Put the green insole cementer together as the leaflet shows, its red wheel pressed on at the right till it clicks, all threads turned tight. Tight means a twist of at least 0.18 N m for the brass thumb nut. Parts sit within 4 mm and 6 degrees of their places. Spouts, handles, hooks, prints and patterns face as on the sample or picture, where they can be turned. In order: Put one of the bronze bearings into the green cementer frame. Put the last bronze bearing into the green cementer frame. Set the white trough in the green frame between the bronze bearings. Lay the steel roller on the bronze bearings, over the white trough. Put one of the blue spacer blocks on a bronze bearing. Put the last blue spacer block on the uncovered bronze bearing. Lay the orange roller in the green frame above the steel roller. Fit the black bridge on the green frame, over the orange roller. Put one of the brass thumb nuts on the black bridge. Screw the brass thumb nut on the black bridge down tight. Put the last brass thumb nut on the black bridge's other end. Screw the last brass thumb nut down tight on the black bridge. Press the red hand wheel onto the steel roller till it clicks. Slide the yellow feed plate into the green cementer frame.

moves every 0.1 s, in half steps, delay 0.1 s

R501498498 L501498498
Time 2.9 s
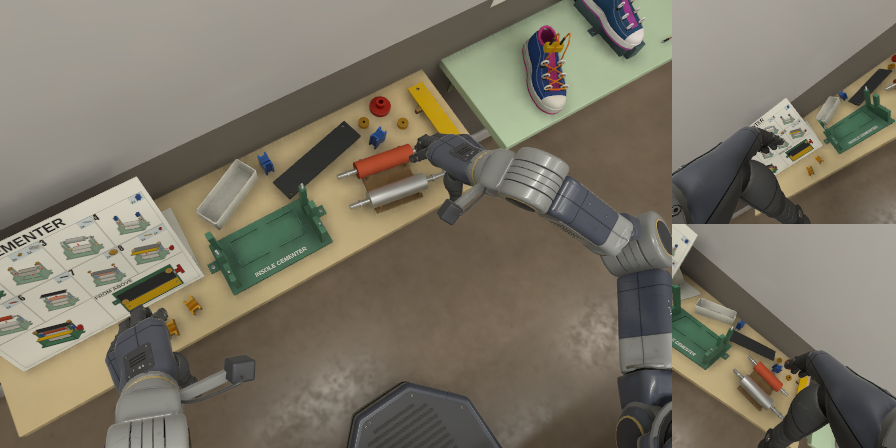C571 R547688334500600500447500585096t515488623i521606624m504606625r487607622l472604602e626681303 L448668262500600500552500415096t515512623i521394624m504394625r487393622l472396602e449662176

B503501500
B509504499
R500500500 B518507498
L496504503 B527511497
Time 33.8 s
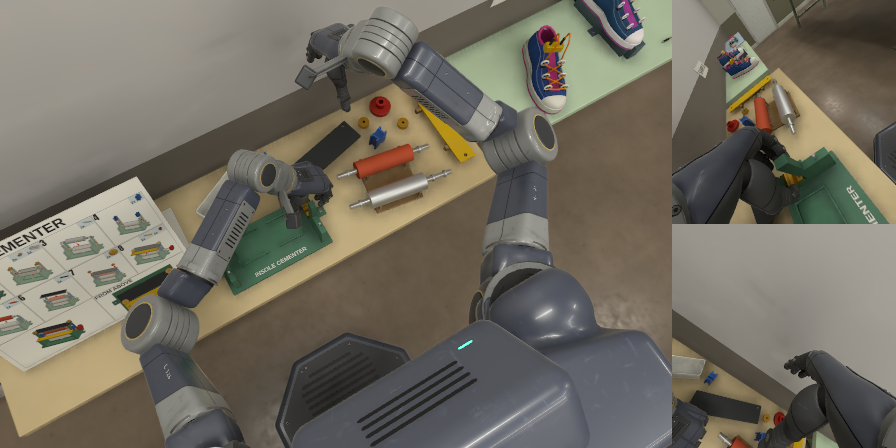C571 R500677376500600500450500587093t515493624i521600626m504601625r488601622l472601604e577669341 L491737344493599491412490453034t515478625i521429626m504429626r488428622l473426609e433692272

R460540482500490500500i500496500m500495500r500496500l500497502 L494394490500496500500e478454515
R454548479500488500500i500501500r500497500l501497501 L487400482500492500500e475462504
R446554477500488500500t500508501i500497500m500498500 L468420462503484499500
R443558475502486501500t500502500i500497500m500497500 L448444441505476498500
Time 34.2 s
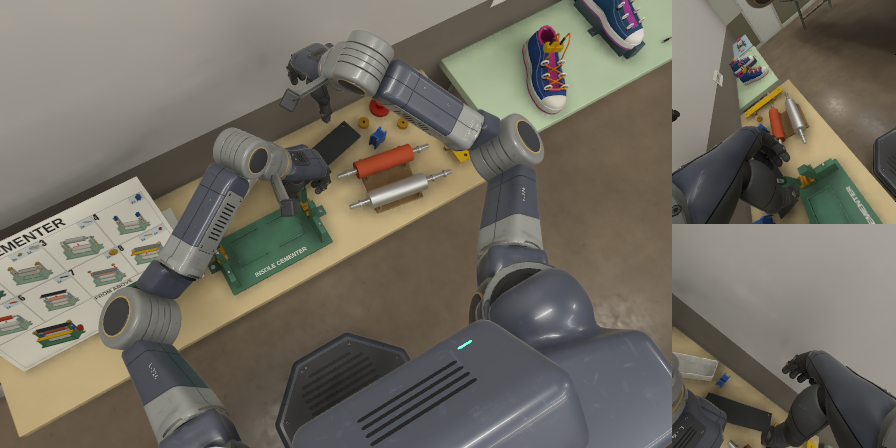C571 R492686373500600499444501583082t515499624i521595626m504596625r488595622l473594608e574673341 L489718341494599491414490449034t515478625i521429626m504429626r488428622l473426609e429685273

R441560474502486501500t500509501i500496501 L436470426504474497500
R441560474500486500500t500498500i500501500m500499500l499503499 L431488418504478497500e445530414
R440562476500486500500i500501500 L429498417504482497500e453530408
R442562477502486501500t500496499i500501499 L431502418503484499500e465532403
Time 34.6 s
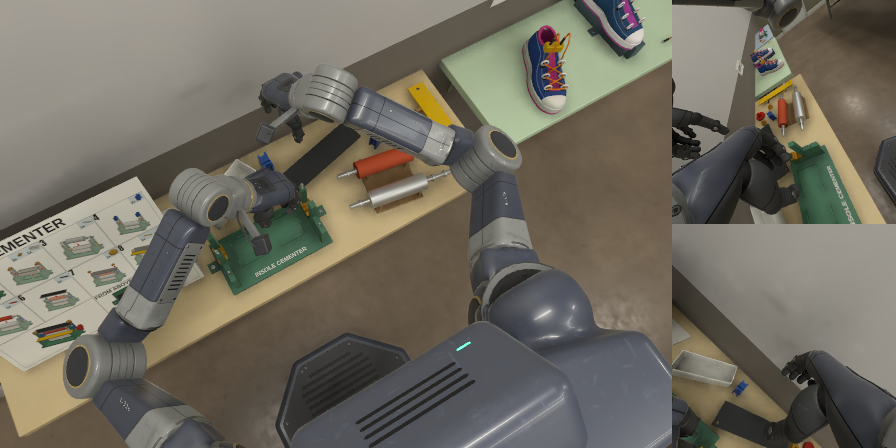C571 R477701368500600499435501576075t515503625i521592626m504593625r488593622l473593608e566682339 L473712323497600495426494433034t515478625i521429626m504429626r488428622l473426609e414691252

R444560478502486501500 L431504418503484499500e476534400
R445560476500486500500 L431504418503486499500e485534396
R445560476500486500500 L431504418500486500500e494530399
R442560477502486501500 L430506420500486500500e505528395
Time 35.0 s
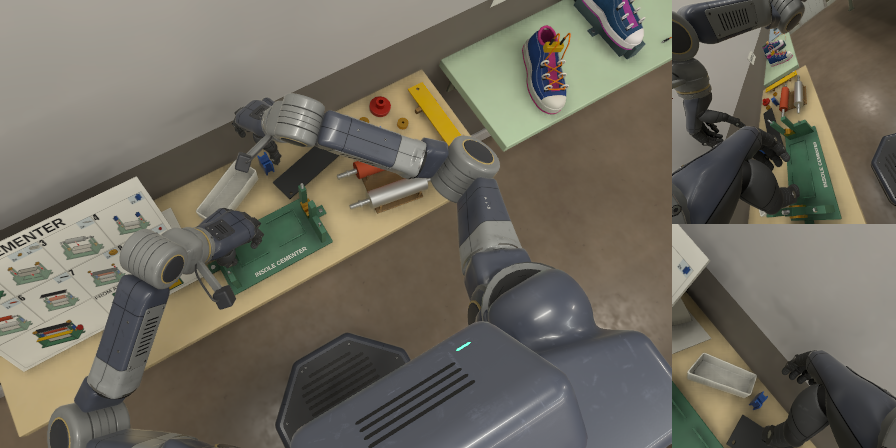C571 R464715363501600500426501568076t515501624i521592625m504593625r488593622l472594608e558686337 L457713305498600497435497424034t515478625i521429626m504429626r488428622l473426609e410699228

R444562478501486503500 L430506420503486499500e517528395
R445560476499486502500 L430504420503486499500e527528398
R445560476500486500500 L434504420501486498500e534524407
R445560479502486501500 L439504425500488500500e537520420
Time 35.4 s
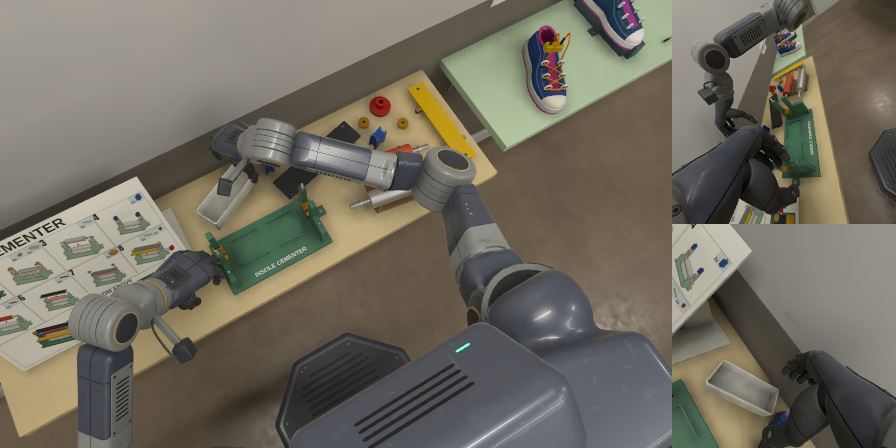C571 R450729358501600500419501559076t515501624i521592625m504593625r488593622l472594608e549690334 L441714287500600500444500417034t515478625i521429626m504429626r488428622l473426609e416705205

R457560483501490503500 L450504442500490500500e531512440
R471556486499492502500 L465502460500492500500
R485544494 L486502481
R497532498 L498500495
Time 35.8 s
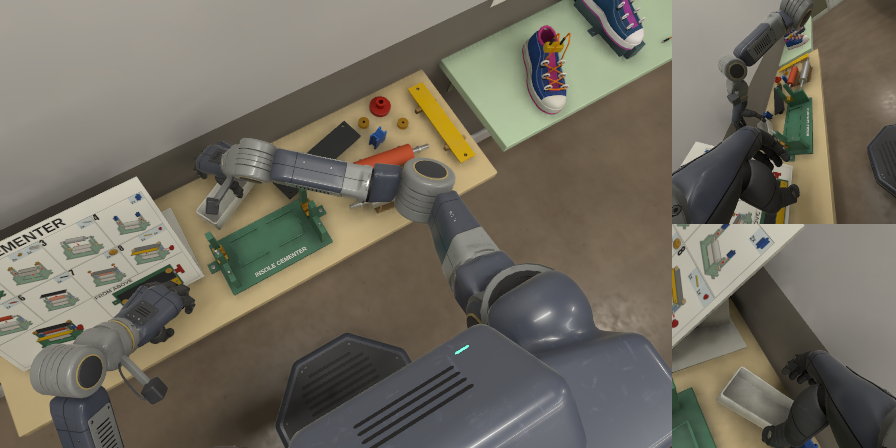C571 R443741355500600499416501554076t515501624i521592625m504593625r488593622l472594608e544692331 L433715278500600500450500414034t515478625i521429626m504429626r488428622l473426609e422707195

R503516499502500501500
hold
hold
R503498499
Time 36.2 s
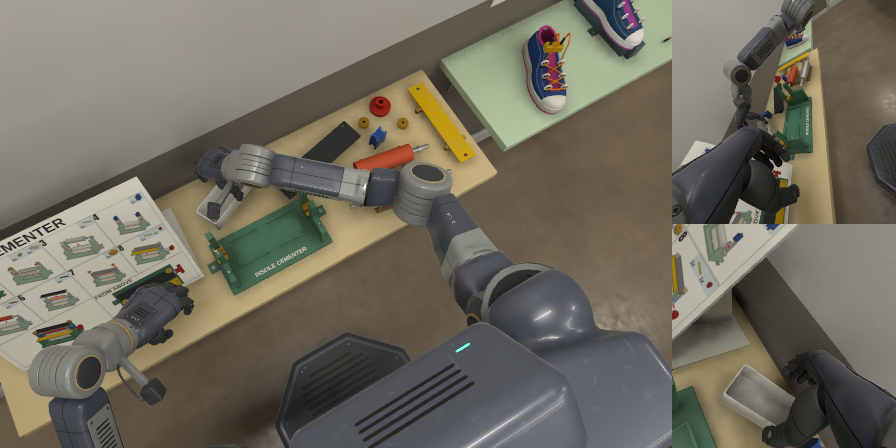C571 R442744355500600500416500554076t515501624i521592625m504593625r488593622l472594608e543694330 L433715278500600500449500414034t515478625i521429626m504429626r488428622l473426609e422707195

hold
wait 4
R504498497 L503498502
L505498503
R505498498
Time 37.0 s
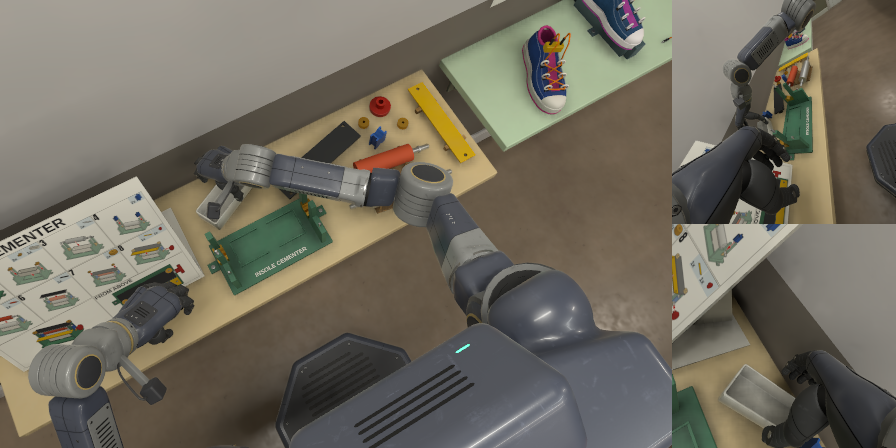C571 R442744355500600500416500554076t515501624i521592625m504593625r488593622l472594608e543694330 L433715278500600500449500414034t515478625i521429626m504429626r488428622l473426609e422707195

hold
R503498499
R503500499
R502512501
R503526504e497502498
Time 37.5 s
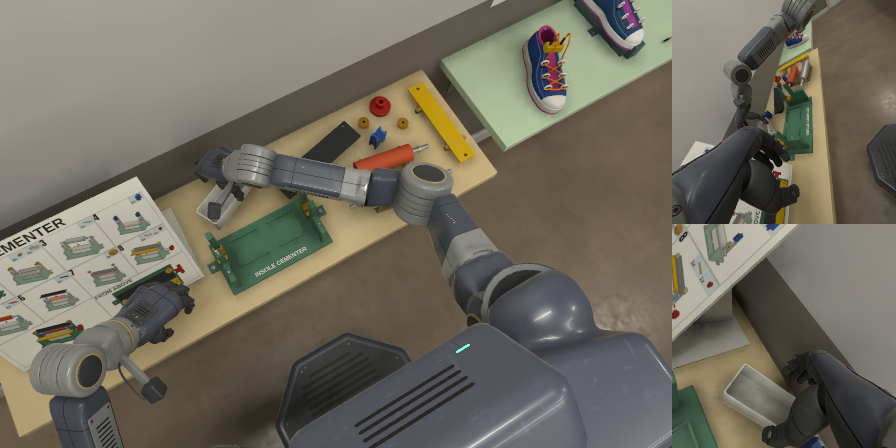C571 R443744355500600500416500554076t515501624i521592625m504593625r488593622l472594608e543694330 L433715279500600500449500414034t515478625i521429626m504429626r488428622l473426609e422707195

R502532501
R502530501
R503526499
R503520499
